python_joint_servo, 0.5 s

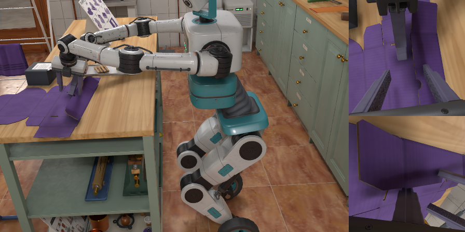R joints 81 29 -80 67 -78 54 -151, 658 -50 19, 32 61 -73, -13 79 60, 0. L joints 97 9 -95 48 -72 71 -61, 645 2 57, 18 -37 -91, -97 10 -23, 71. Torso joints 212. Base. Camera 254 1517 762, -3 -87 -50, -100 6 -4
right.servo_j([1.417, 0.501, -1.400, 1.165, -1.358, 0.936, -2.627])
right.gripper.move(0.000)
left.servo_j([1.701, 0.155, -1.652, 0.839, -1.251, 1.234, -1.056])
left.gripper.move(0.071)
torso.move(0.212)
base.move(0.000, 0.000, 0.000)

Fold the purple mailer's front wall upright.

right.servo_j([1.416, 0.498, -1.398, 1.163, -1.359, 0.940, -2.628])
right.gripper.move(0.008)
left.servo_j([1.711, 0.177, -1.657, 0.893, -1.263, 1.221, -1.026])
left.gripper.move(0.070)
